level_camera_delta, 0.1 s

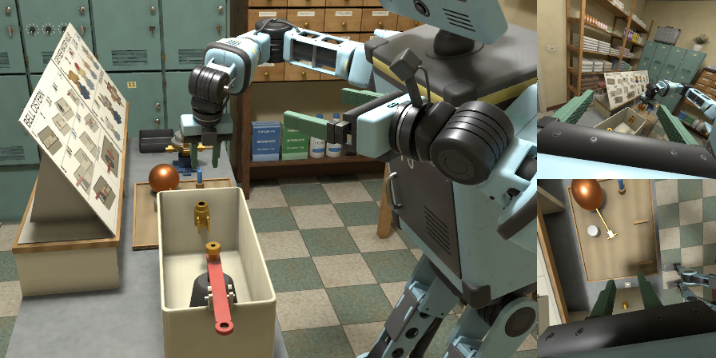R -132 591 1270, -8 98 19, 96 3 27, 38. L 80 263 746, -73 7 68, 68 -4 73, 110. Base. Camera 798, 1 44 90, 100 -3 0

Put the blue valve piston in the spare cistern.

R490514566521497506500 L500500500 B500500500
